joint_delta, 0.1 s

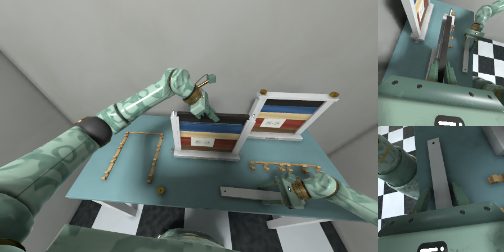R joints 18 67 -49 95 -82 61 -115, 328 -290 24, -2 71 -70, 100 3 0, 54. L joints 69 17 -58 86 -120 83 -55, 521 -54 275, 4 -70 -71, -100 -5 0, 13. Torso joints 350. Base. Camera 140 9 625, 67 8 -74, 12 -99 0

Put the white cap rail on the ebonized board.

R499492497490497498495500 L484500495493498484492487
